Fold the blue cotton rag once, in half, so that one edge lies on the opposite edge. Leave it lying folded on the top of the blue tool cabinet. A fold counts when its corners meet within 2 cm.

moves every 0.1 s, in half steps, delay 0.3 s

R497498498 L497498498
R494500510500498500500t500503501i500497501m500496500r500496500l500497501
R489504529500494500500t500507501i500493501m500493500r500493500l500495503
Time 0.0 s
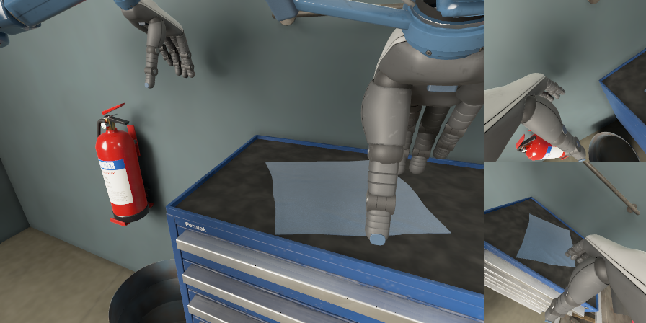C525 R542545329500600500545500589137t521485675i530648677m506649678r482650673l460647646e513398234 L452528457500600501455501411136t521516675i530351677m506351678r482350673l460353646e330491459

R482510552500490500500t500510501i500490501m500490500r500490500l500493504 L497498501
R476514574501486498500t500506500m500490500r500495500
R474516588501482498500t500505500i500496500m500495500r500495500l501498501
R472518591503480499500t500501500i500500499m500499500r500496500l500498501
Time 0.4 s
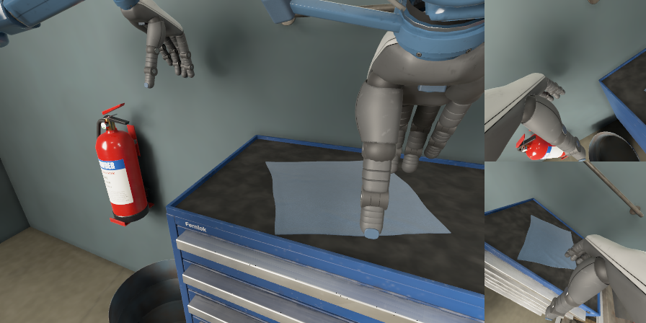C525 R541546333500600500543500590132t521490677i530642678m506644678r482644673l460644648e515399236 L452528456500600501455501411136t521516675i530351677m506351678r482350673l460353646e330491459

R473518589503482499500t500512502i500495501m500498500l500497501
R473516587503484499500t500502500i500498500m500498500l500499501
R474514585503484499500t500507501i500496501l500499500
R475514583506482499500t500496499i500501499
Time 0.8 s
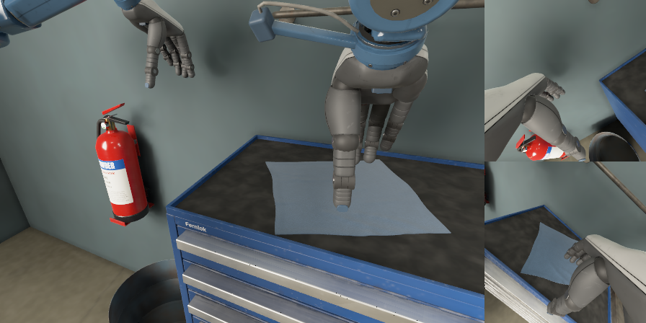C525 R536550351500600500531500595120t521496677i530637678m506637678r482637673l460639650e525403249 L452528457500600501455501411136t521516675i530351677m506351678r482350673l460353646e330491459

R475516583506482499500l500499501
R476518581504484500500
R476524581504484500500 L497498498
R477530580506484499500
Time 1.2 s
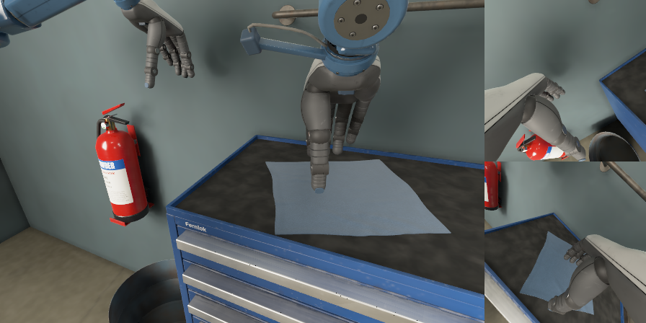C525 R531555369500600500519500598113t521500677i530634678m506635678r482636673l460637651e533409266 L452528457500600501455501411136t521516675i530351677m506351678r482350673l460353646e330491459

R479540572506486499500
R481546561504488500500
R488548539
R493538519506496499500
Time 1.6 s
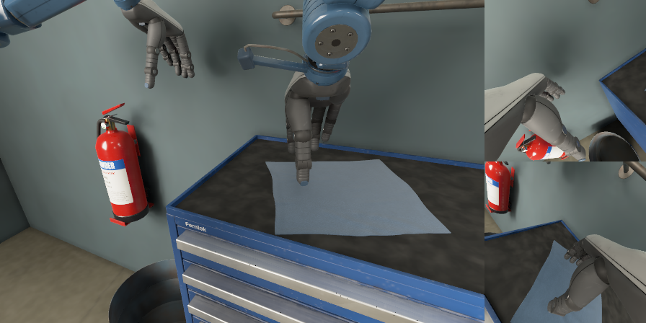C525 R527561386500600500507500600116t521498677i530635678m506635678r482636673l460637651e539415282 L452528457500600501455501411136t521516675i530351677m506351678r482350673l460353646e330491459

R495520504
R498504499
hold
hold
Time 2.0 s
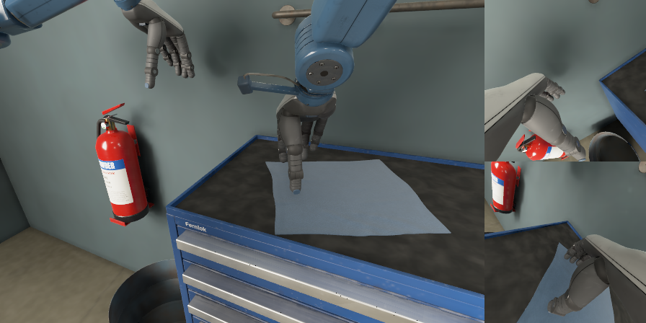C525 R525571394500600500502500600116t521498677i530636678m506635678r482636673l460636651e543425292 L452528457500600501455501411136t521516675i530351677m506351678r482350673l460353646e330491459

hold
hold
R497496498
R495494497
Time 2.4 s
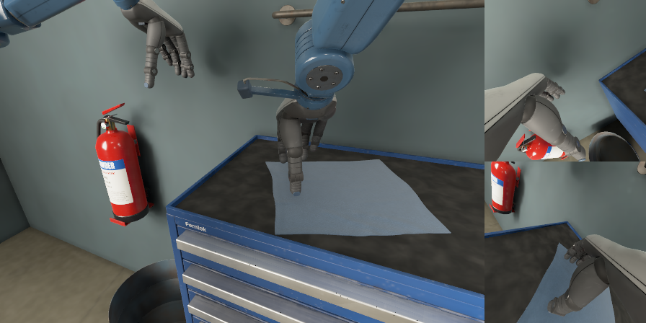C525 R525571394500600502502498600116t521498677i530635678m506635678r482636673l460636651e544428290 L452528457500600501455501411136t521516675i530351677m506351678r482350673l460353646e330491459

hold
hold
hold
R497500501
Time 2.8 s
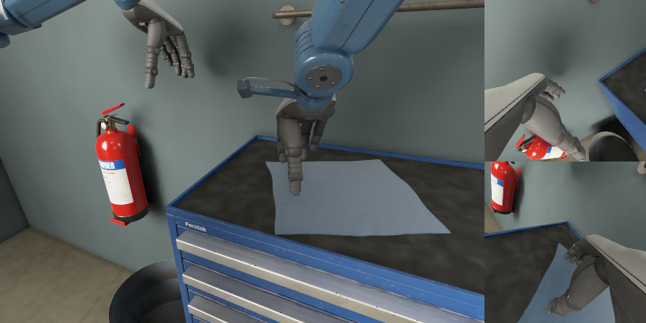C525 R525571394500600502502498600116t521498677i530635678m506635678r482636673l460636651e544428290 L452528457500600501455501411136t521516675i530351677m506351678r482350673l460353646e330491459

R497514501 Lt500497501i500503501m500504500r500504500l500503501
R496528500 Lt500493501i500507501m500507500r500507500l500505503
R497538498 Lt500490501i500510501m500510500r500510500l500507504
R497536498 Lt500494500m500510500r500510500l500506503
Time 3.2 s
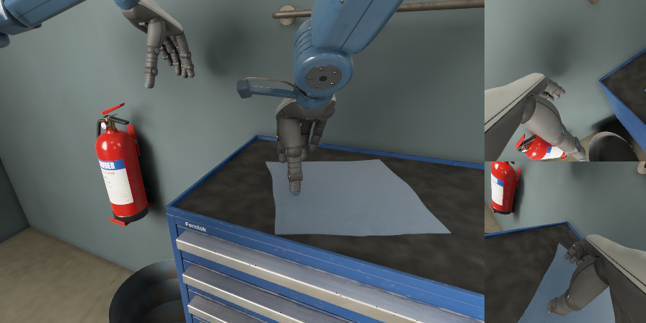C525 R525571394500600502502498600116t521498677i530635678m506635678r482636673l460636651e544428290 L452528457500600501455501411136t521516675i530351677m506351678r482350673l460353646e330491459

R497528498500502500500 Lt500495500i500504500m500505500r500505500l500502501
R494516501502504501500 Lt500496501m500501500r500503500l500502501
R489508510500508500500e503516523 Lt500485502i500507501m500503500l500502501
R485506521500514500500e501516536 Lt500498500i500502500m500502500l500499499
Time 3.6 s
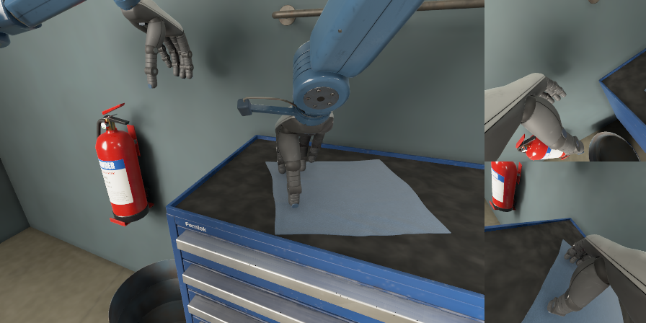C525 R524579394500600501502499600116t521498677i530635678m506635678r482636673l460636651e546435291 L452528457500600501455501411122t522506676i530362678m506363678r482362673l460361650e330491459

R479506534500520500500t502503501m500502501e502520543 Lt500494500i500502500m500502500l501500500
R476506539500524500500t502503501e501524548 Lt500506499i500498499l500501500
R472506542500524500500t503504501m500503501e499522556
R470508541500524500500e494512571
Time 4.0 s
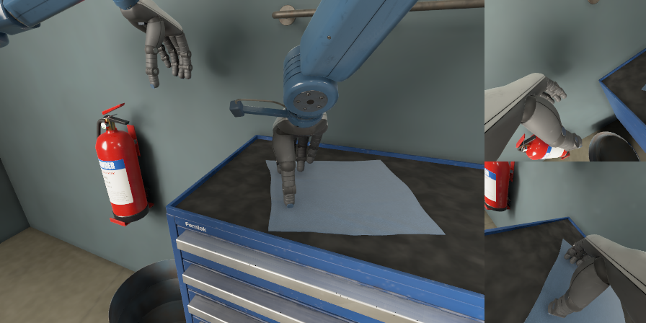C525 R523579397500600502510498600118t520496676i530635678m506634677r482636673l460636651e546438294 L452528456500600501455501411110t522497678i530366679m506365678r482364673l460361650e330491459

R470508541500524500500m500503501e489502580
R473508540500524500500t503504501m500503501e486502580
R478508531502520501500e486504569
R483506520502514501500m501503501e488500554 L501498498
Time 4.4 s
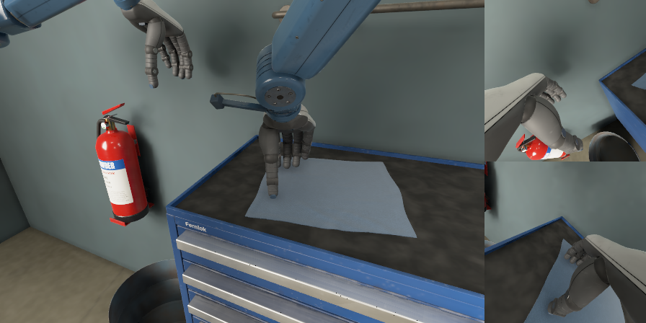C525 R518579406501600501527498596117t520496677i530635678m505634678r482636673l460636651e546440303 L452528457500600501455501411115t522501677i530365678m506365678r482364673l460363651e330491459

R490496508t504504500e492494528 L513506487
R494480501t504504500e494488510 L530516474
R503456495t502502500e494470491 L550526460
R512438491t498498500m500498499e492452479 L565532448
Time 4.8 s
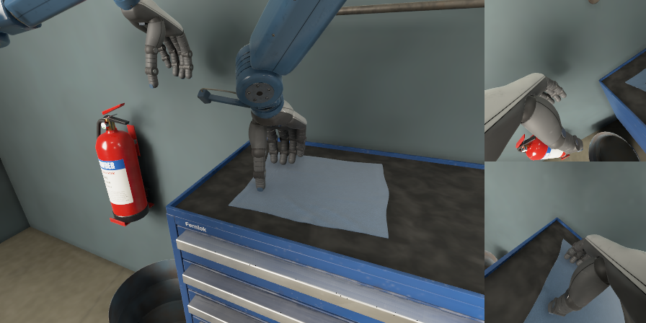C525 R515579412501600502539498592117t521498677i530635678m506636678r482636673l460636651e543438316 L452528457500600501455501411115t522502677i530365678m506365678r482364673l460363651e330490459

R535444481500498500500t498497500e494456464 L573540439
R557462472498496499500e497466458 L575542438
R580482465498496499500t499499500e503476450 L577542439501502498500
R591492462500496500500e502486454 L579542440
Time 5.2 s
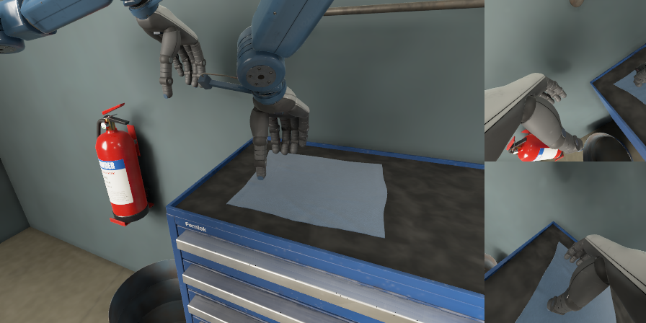C525 R517571412501600502538498592115t523500677i530635678m506636678r482636673l460636651e542432313 L464535448500600500455500411115t522502677i530365678m506365678r482364673l460363651e341493456

R595498460500496500500 L580544439
R593498459500496500500 L580544439
R593498459498496499500 L577546439502500497500e581522451
R592498458498496499500 L576546441e578518449
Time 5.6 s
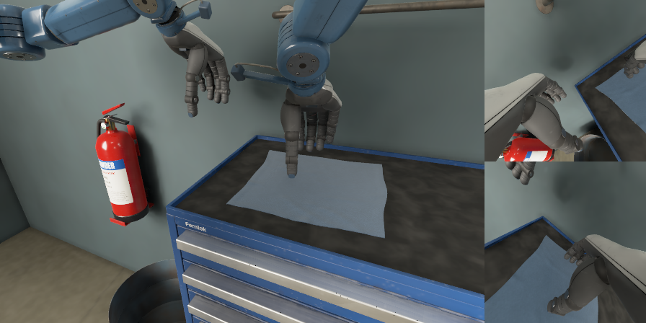C525 R533568404500600502535498594116t522498677i530635678m506635678r482636673l460636651e543427301 L480544436499600500454500411115t522502677i530365678m506365678r482364673l460363651e358498450

R588498460 L574550440e576502453
R581500463499498497500 L572556443e575490454
R563506470499498497500 L568558450e568500450
R540512480 L560560459e560518445
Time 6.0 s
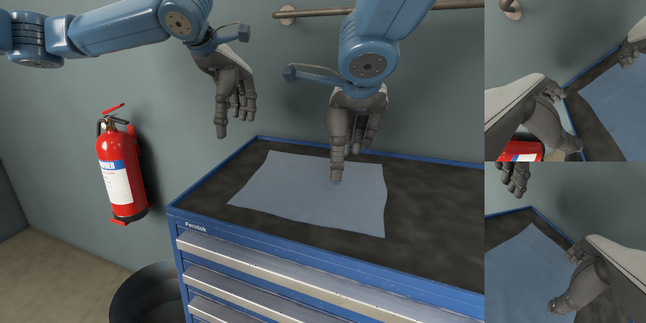C525 R553568396500600502532498595116t522498677i530635678m506635678r482636673l460636651e543425292 L497554424500600501454501411115t522502677i530365678m506365678r482364673l460363651e375502440

R516510489 L544552471e540526454
L525542482500502496500e525534464
R494494501501498498500 L509520494e509528477
R494494501 L498506499e502516489
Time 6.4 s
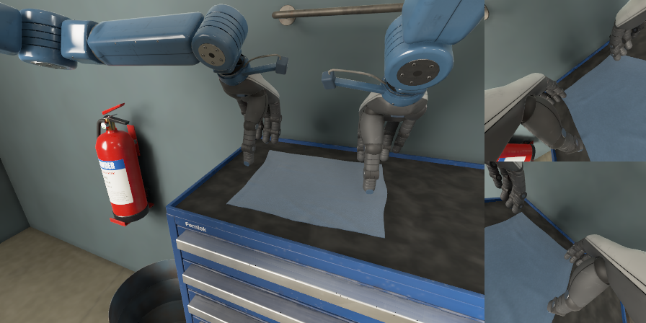C525 R566570391500600502531498595116t522498677i530635678m506635678r482636673l460636651e543425289 L512567414499600501454501411115t522502677i530365678m506365678r482364673l460363651e389502430

R497496498500500500500 Le503506495
hold
hold
R498498499
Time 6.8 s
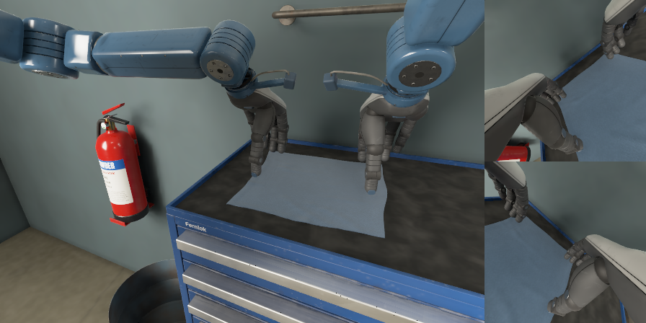C525 R566570391501600502530498595116t522498677i530635678m506635678r482636673l460636651e543426289 L514571412501600501453502412115t522502677i530365678m506365678r482364673l460363651e392507426

hold
L494496499
L494494499
hold
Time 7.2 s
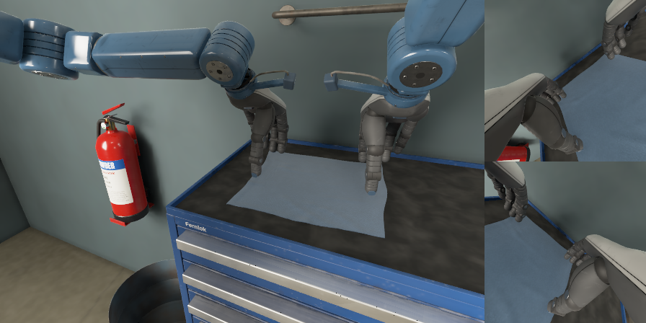C525 R566571391500600502531498595116t522498677i530635678m506635678r482636673l460636651e543426289 L514571413501600501453502412115t522502677i530365678m506365678r482364673l460363651e392507426

L496496500
hold
hold
R497512498 L502510501
R498526499 L506524506
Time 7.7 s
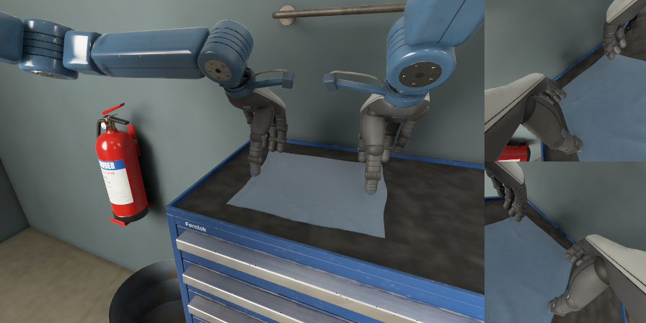C525 R566570391500600502531498595116t522498677i530635678m506635678r482636673l460636651e543426289 L514570413501600501453502412115t522502677i530365678m506365678r482364673l460363651e391507426

R498536499 L506532506500502500500
R500532500 L505532503
R497528498 L500528500
R497520498 L497522498
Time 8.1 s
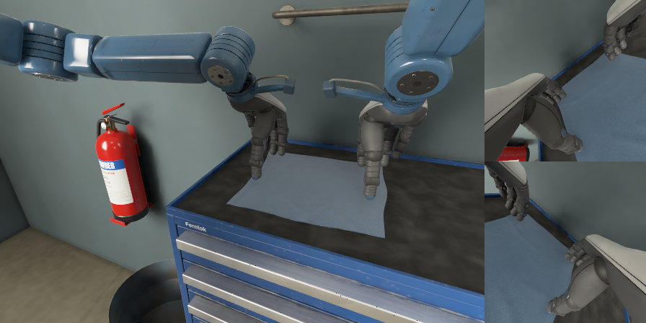C525 R566574391500600501530498595116t522498677i530635678m506635678r482636673l460636651e544429289 L515574413501600501453502412115t522502677i530365678m506365678r482364673l460363651e392508425

R497510498 L496510500
hold
Rm500500501
Lt499501499
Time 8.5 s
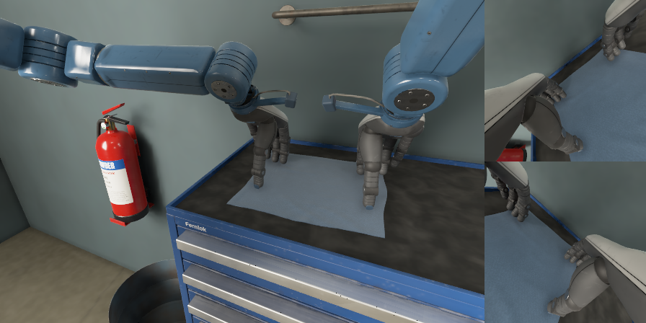C525 R566579391500600501531498595117t521497677i530636678m506635677r482636673l460636651e546435289 L516579414501600502452502412115t522502677i530365678m506365678r482364673l460363651e392511424

Rt501502500i500496501m500498501r500498500 Lt499500499i500503500m500502500r500502500l501514504
Rt501505500i500493500m500495500r500495500l500498501 L497508498t499496500i500506500m500505500r500505500l501517504
R498510496 L497510498t500493500i500506500m500506500r500505500l500515503
Rt501507500i500496500m500495500r500495500l500497501 Lt500492501i500506500m500506501r500505500l500508501
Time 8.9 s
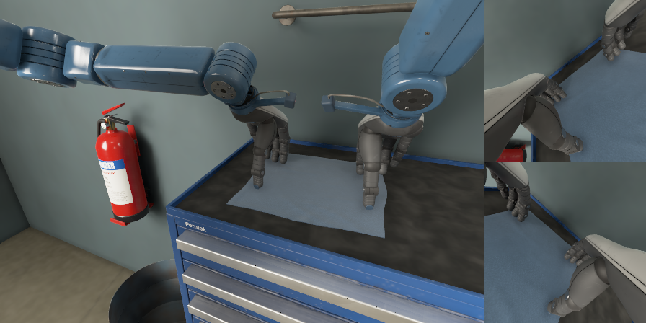C525 R566579391501600502531498595117t521497677i530635678m506635678r482636673l460636651e546435290 L516579414501600502452502412116t522502676i530365678m506365677r482364673l460364651e392511424

Rt501508500i500495500m500494500r500495500l501496502 Li500506500m500506501r500505500l500507500
Rt501508501i500494500m500494501r500495500l500498501 Lt500492501i500506500m500506501r500505500l500506500
Rt501509501m500494501r500495500l500497501 Li500506500r500505500l500505500
Rt501509501i500494500m500495501r500495500l500497501 Lt500494500i500506500m500505500r500505500l500506500
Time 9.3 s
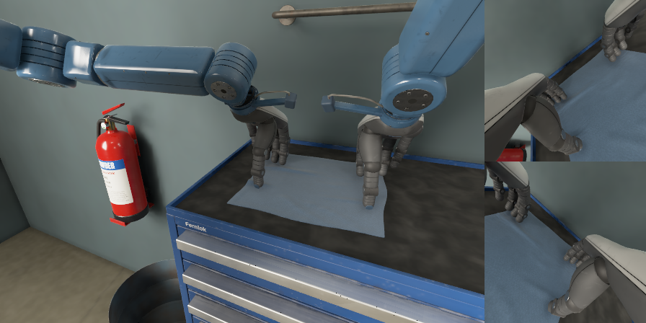C525 R566579391501600501531498595111t521498676i530628678m506632677r482630673l460633653e546435290 L516579414501600502452502412108t521500676i530373678m506369677r482370673l461382655e392512423

Ri500494500m500495500r500495500l500497501 Lt501494500i500506500m500505500r500505500l500506500
Ri500494500m500495500r500495500l500495501 Li500506500m500505500r500505500l500506500
Ri500494500m500495500r500495500l500492501 Lt501493500i500506500m500505501r500505500l500506500
Rt501507501m500495501r500495500 Lt501493501m500505501r500505500l500505500
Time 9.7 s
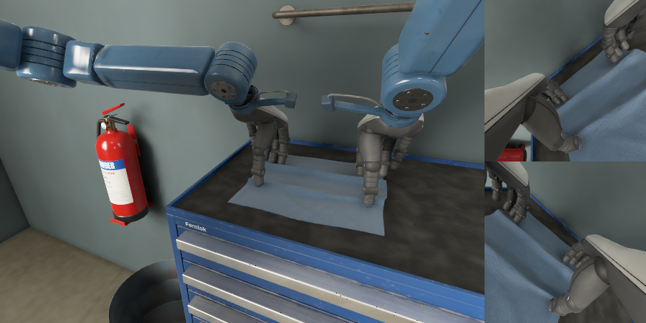C525 R566579391501600501530498595101t521502676i530621678m506627677r482624673l461629654e546435290 L516579414501600502452502412099t521496676i530380678m506373677r483376673l461390655e392511423

Ri500495500m500495500r500495500l500495500 Lt500493500i500505500m500505500r500505500l500505500
Ri500495500m500495500r500495500l500496500 Lt500493500i500505500m500505500r500505500l500505500
Ri500495500m500495500r500495500l500496500 Li500505500m500505500r500505500l500505500
Ri500495500m500496501r500495500l500496500 Lt501493500i500505500m500504500r500505500l500505500
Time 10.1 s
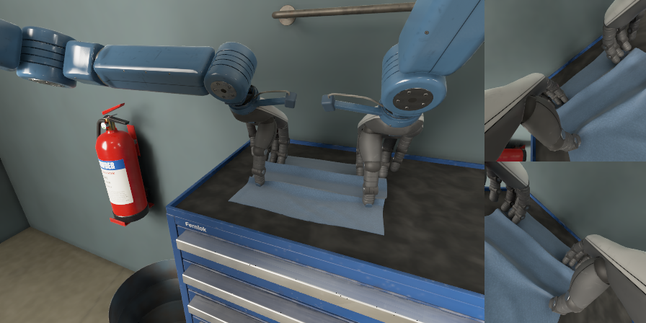C525 R566579391501600501530499595094t521504676i530615678m506622677r482618673l461621655e546435291 L516579414501600502452502412090t521493676i530385678m506378677r483382673l461397655e392512423

Rm500496501r500495500l500496500 Lt501493500i500505500m500504500r500505500l500505500
Rt501501500i500495500m500496501r500495500l500496500 Lt501492501m500504501r500505500l500505500
Ri500495500m500495500r500495500l500496500 Lt501492501i500505501m500504501r500505500l500505500
Ri500495500m500495500r500495500l500496500 Lt501492500i500504500m500504500r500505500l500505500
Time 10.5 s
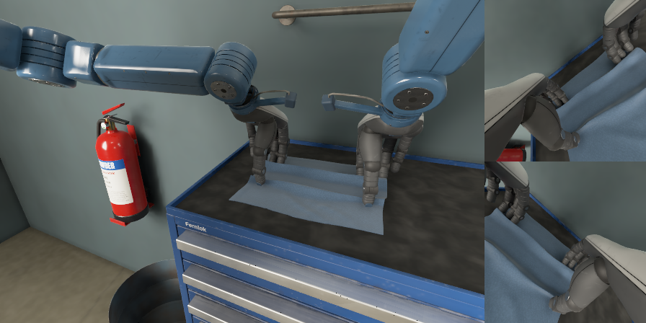C525 R566579391500600501530499595089t521504677i530612678m506617677r483611673l461616655e546434291 L516579414502600501452502412081t521489676i530389678m506384677r483389673l461404655e392512423

Ri500495500m500495500r500495500l500496500 Li500505500m500505500r500505500l500505500
Rm500496500r500495500l500496500 Lt500493500i500506500m500505500r500505500l500505500
Ri500495500m500496500r500495500l500495500 Lt500493500m500504500r500505500l500505500
Ri500495500m499496500r500495500l500495500 Lt500493500i500505500m500504500r500505500l500505500
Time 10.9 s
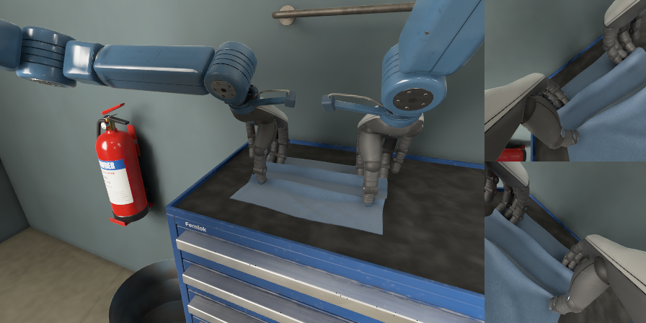C525 R566579392501600501530498595085t521503676i530607678m506612677r483605673l461610655e546435290 L516579414502600501452502412071t521483677i530392678m506389678r483395673l461410655e392512423

Ri500495500m499496500r500495500l500495500 Lt501493500i500506500m500504500r500505500l500505500
Ri500494500m500496500r500495500l500495500 Lt501493500i500506500m500504500r500505500l500505500
Rm500496500r500495500l500495500 Lt501493500i500506500m500504500r500505500l500505500
Ri500494499m500496500r500495500l500495500 Lt501492500i500506500m499504500r500505500l500505500
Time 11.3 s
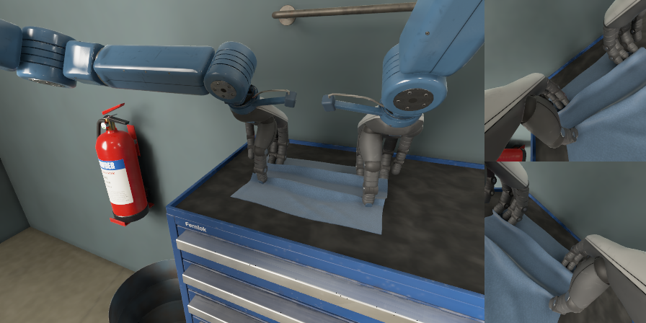C525 R566579392500600502530498595082t521503676i530605678m506607677r483599673l461605655e546435290 L516579414502600501452502412062t521479676i530397678m506394678r483401673l461416655e392512423

Ri500493499m500496500r500495500l500495500 Lt500492500i500506500m499504500r500505500l500505500
Ri500494500m500496501r500495500l500495500 Lt500492500i500506500m500504501r500505500l500505500
Rm500496500r500495500l500494500 Lt500492500i499506500m500504501r500505500
Ri500496500m500496500r500495500l500494500 Lt500492500i499506500m500505500r500505500
